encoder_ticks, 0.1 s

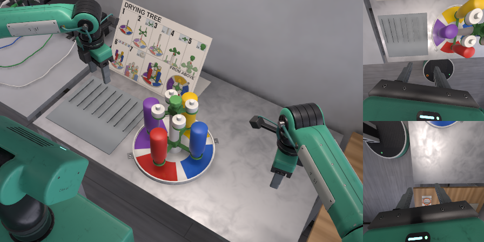R joints 137 57 -125 110 -66 89 125, 511 -331 332, -1 -1 -100, 99 17 -1, 60. L joints 118 54 -101 109 -71 94 42, 529 267 337, 2 -2 -100, -22 -97 1, 58. Torso joints 585. Base. Camera -48 -359 1141, 54 31 -78, 54 -84 4
3608,2700,623,3305,1296,3056,3475,60,3396,2657,897,3289,1243,3122,2525,58,585,0,0,2048

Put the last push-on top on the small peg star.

3608,2700,623,3304,1296,3056,3475,60,3399,2667,898,3289,1243,3131,2517,58,585,0,0,2048
